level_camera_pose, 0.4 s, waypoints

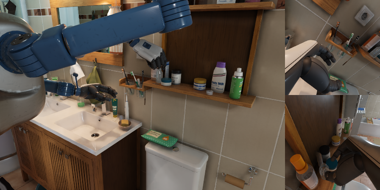R 90 228 1145, 28 82 49, 86 0 -50, 24, tips 21 35 177, 21 98 178, 9 62 106, -14 57 94, -30 55 85. L -192 427 1181, 91 34 -25, -27 -1 -96, 66, tips 21 -22 177, 33 -110 178, 9 -110 178, -14 -58 94, -31 -55 85. Camera 1544, 0 33 94, 100 -1 0
R523557536528582549586500450024t500500500i500500500m500500500r500500500l500500500 L452607545591534475473499404066t500500500i500500500m500500500r500500500l500500500

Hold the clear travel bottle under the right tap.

R527561542528582550586501450024 L452607545591534475473500404066m500501500r500501500l501500499
